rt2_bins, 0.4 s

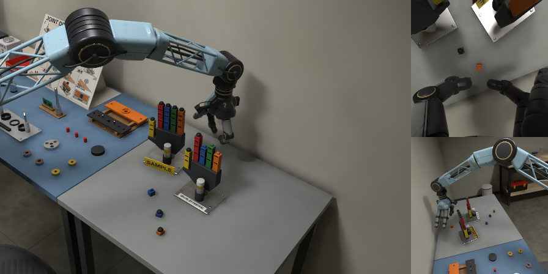R 912 13 114, -1 3 -100, -12 99 3, 29, tips 0 -27 158, 30 123 159, 0 25 160, -30 125 157. Base. Camera 399 -1164 1022, 30 76 -58, 94 -32 7

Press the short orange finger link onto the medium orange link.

0 130 131 75 129 128 133 207 128 128 128 128 128 128 128 128 128 128 128 128 128 128 128
